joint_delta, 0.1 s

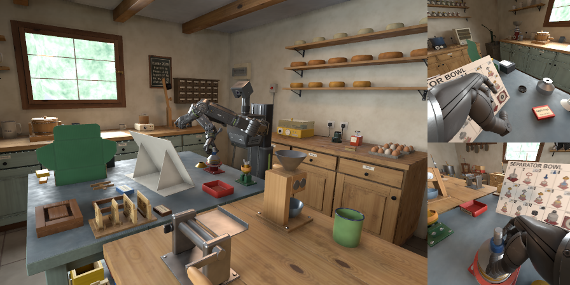R joints 109 5 -111 104 54 -34 120, 439 203 110, -19 55 -81, 94 33 0, 25, tips 13 13 91, 13 65 91, 5 37 61, -8 34 54, -18 32 48. L joints 99 43 -74 75 107 -65 30, 619 141 282, -15 -57 -80, -97 26 0, 25, tips 13 -13 90, 14 -66 91, 5 -37 62, -8 -34 55, -18 -33 50. Torso joints 599. Base. Camera 1191 1489 491, -49 -85 -20, -87 50 2

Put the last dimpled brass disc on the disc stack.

R572506509499607516451499t499500500i500500500m500500500r500500502l500500501 L501500500500500499501500t500500500m500500499r500500500l500500500 B500500500
